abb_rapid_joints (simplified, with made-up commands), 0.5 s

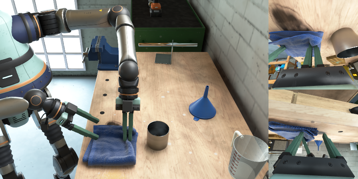R joints 71 8 -89 92 -137 44 -141, 468 181 30, 40 66 -63, -85 53 2, 70. L joints 102 50 -119 86 105 -44 -9, 574 248 31, 37 -30 -88, 63 78 0, 6. Torso joints 337. Camera 1048 -87 652, -64 49 -58, 60 80 0
T_ROB_R: MoveAbsJ [71.1,7.7,-89.5,91.6,-136.9,44.3,-141.3], v10, fine, tool0;
T_ROB_R: g_MoveTo 69.9;
T_ROB_L: MoveAbsJ [102.4,49.8,-118.8,85.9,104.5,-43.6,-9.2], v10, fine, tool0;
T_ROB_L: g_MoveTo 5.7;
Set_torso [337.2];

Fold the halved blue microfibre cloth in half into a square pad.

T_ROB_R: MoveAbsJ [71.1,7.7,-89.5,91.5,-136.8,44.2,-141.3], v10, fine, tool0;
T_ROB_L: MoveAbsJ [102.4,49.8,-118.8,86.2,104.3,-43.4,-8.9], v10, fine, tool0;
T_ROB_L: g_MoveTo 0.0;
